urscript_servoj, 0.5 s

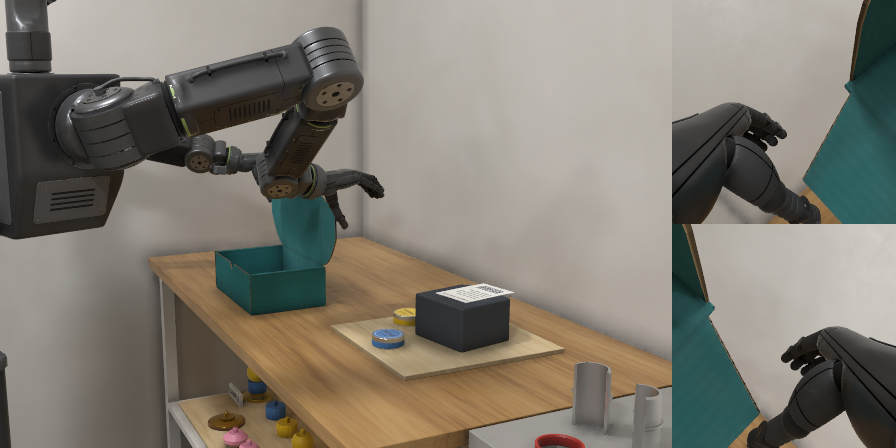R joints 112 34 -137 117 12 -77 126, 600 -168 205, 60 -10 -79, 78 -13 61, 73, tips 13 -3 105, 18 82 106, 3 82 106, -11 82 102, -23 82 89. L joints 83 46 -98 76 54 -1 35, 716 183 203, 53 -32 -79, -69 39 -62, 72, tips 13 3 105, 18 -81 106, 3 -82 105, -10 -82 102, -23 -81 89. Torso joints 747. Base. Camera -516 -1253 464, 69 70 -18, 72 -70 -1
servoj([1.9519, 0.5880, -2.3833, 2.0438, 0.2025, -1.3378, 2.2009]) # right
rq_move(26) # right
set_thumb([0.013, -0.003, 0.105]) # right
set_index([0.018, 0.082, 0.106]) # right
set_middle([0.003, 0.082, 0.106]) # right
set_ring([-0.011, 0.082, 0.102]) # right
set_little([-0.023, 0.082, 0.089]) # right
servoj([1.4529, 0.7985, -1.7133, 1.3346, 0.9485, -0.0224, 0.6108]) # left
rq_move(27) # left
set_thumb([0.013, 0.003, 0.105]) # left
set_index([0.018, -0.081, 0.106]) # left
set_middle([0.003, -0.082, 0.105]) # left
set_ring([-0.010, -0.082, 0.102]) # left
set_little([-0.023, -0.081, 0.089]) # left
set_torso([0.747])
set_base([0.000, 0.000, 0.0000])

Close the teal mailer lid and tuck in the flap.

servoj([1.9304, 0.5935, -2.3660, 2.0260, 0.1897, -1.3404, 2.1898]) # right
set_index([0.017, 0.082, 0.106]) # right
servoj([1.4804, 0.7442, -1.7565, 1.2642, 0.9665, -0.0023, 0.6145]) # left
set_index([0.018, -0.082, 0.106]) # left
set_ring([-0.010, -0.082, 0.103]) # left
set_little([-0.024, -0.083, 0.089]) # left
